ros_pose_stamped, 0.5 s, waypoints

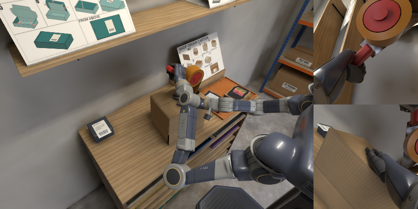R 528 69 178, 40 11 -91, 88 23 41, 30, tips 55 103 75, 26 144 97, 4 154 102, -18 145 97, -40 123 85. L 642 118 400, 95 11 -30, -26 80 -54, 0, tips 16 -62 99, 21 -39 73, 5 -34 67, -9 -30 67, -19 -29 80. Base. Camera 74 647 932, 55 -45 -70, -63 -78 0
right_pose: {position: {x: 0.5285, y: 0.0693, z: 0.1783}, orientation: {x: 0.597, y: 0.774, z: 0.168, w: 0.126}}
right_gripper: {position: 0.0304}
right_thumb: {thumb_x: 0.0552, thumb_y: 0.1033, thumb_z: 0.0754}
right_index: {index_x: 0.0261, index_y: 0.1437, index_z: 0.0969}
right_middle: {middle_x: 0.0039, middle_y: 0.1535, middle_z: 0.1017}
right_ring: {ring_x: -0.0182, ring_y: 0.1449, ring_z: 0.0971}
right_little: {little_x: -0.0401, little_y: 0.1228, little_z: 0.0855}
left_pose: {position: {x: 0.6423, y: 0.1181, z: 0.4001}, orientation: {x: -0.283, y: 0.754, z: -0.143, w: 0.575}}
left_gripper: {position: 0.0000}
left_thumb: {thumb_x: 0.0165, thumb_y: -0.0621, thumb_z: 0.0987}
left_index: {index_x: 0.0207, index_y: -0.0385, index_z: 0.0733}
left_middle: {middle_x: 0.0048, middle_y: -0.0343, middle_z: 0.0666}
left_ring: {ring_x: -0.0086, ring_y: -0.0302, ring_z: 0.0674}
left_little: {little_x: -0.0192, little_y: -0.0285, little_z: 0.0802}
base: {forward: 0.0000, left: 0.0000, turn_left: 0.000}

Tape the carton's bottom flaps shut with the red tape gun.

right_pose: {position: {x: 0.5289, y: 0.0683, z: 0.1661}, orientation: {x: 0.601, y: 0.778, z: 0.146, w: 0.111}}
right_gripper: {position: 0.0152}
right_thumb: {thumb_x: 0.0550, thumb_y: 0.1040, thumb_z: 0.0745}
right_index: {index_x: 0.0272, index_y: 0.1398, index_z: 0.1006}
right_middle: {middle_x: 0.0044, middle_y: 0.1434, middle_z: 0.1117}
right_ring: {ring_x: -0.0181, ring_y: 0.1414, ring_z: 0.1011}
left_pose: {position: {x: 0.6481, y: 0.1386, z: 0.3963}, orientation: {x: -0.272, y: 0.757, z: -0.132, w: 0.579}}
left_thumb: {thumb_x: 0.0205, thumb_y: -0.0801, thumb_z: 0.0712}
left_index: {index_x: 0.0199, index_y: -0.0348, index_z: 0.0679}
left_middle: {middle_x: 0.0073, middle_y: -0.0392, middle_z: 0.0660}
left_ring: {ring_x: -0.0088, ring_y: -0.0311, ring_z: 0.0639}
left_little: {little_x: -0.0194, little_y: -0.0285, little_z: 0.0781}
base: {forward: -0.0001, left: -0.0001, turn_left: 0.000}
